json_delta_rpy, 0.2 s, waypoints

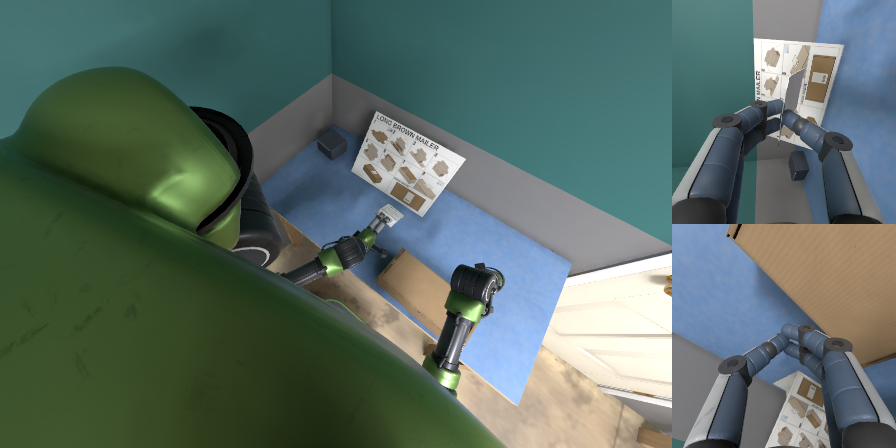R 470 -192 1041, 26 0 -97, -68 71 -18, 0, tips 0 -3 145, 12 6 146, -12 6 146. L 462 138 1066, 98 -1 -18, -18 0 -98, 0, tips 0 5 144, 12 -8 146, -12 -8 146. Base. Camera 79 38 1778, 33 28 -90, 64 -77 0

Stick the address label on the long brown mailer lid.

{"right": {"position": {"x": -0.1, "y": 1.0, "z": 0.3}, "rotation": {"roll": -0.1, "pitch": 0.0, "yaw": 0.0}, "thumb": {"thumb_x": 0.0, "thumb_y": 0.2, "thumb_z": -0.4}, "index": {"index_x": 0.0, "index_y": -1.1, "index_z": -0.5}, "middle": {"middle_x": 0.0, "middle_y": -0.6, "middle_z": 0.3}}, "left": {"position": {"x": -0.4, "y": 1.0, "z": -0.1}, "rotation": {"roll": -0.1, "pitch": 0.0, "yaw": 0.1}, "thumb": {"thumb_x": 0.0, "thumb_y": -9.0, "thumb_z": -3.0}, "index": {"index_x": 0.0, "index_y": 9.4, "index_z": -4.5}, "middle": {"middle_x": 0.0, "middle_y": 10.0, "middle_z": -4.0}}, "base": {"forward": -8.2, "left": -52.9, "turn_left": 0.1}}
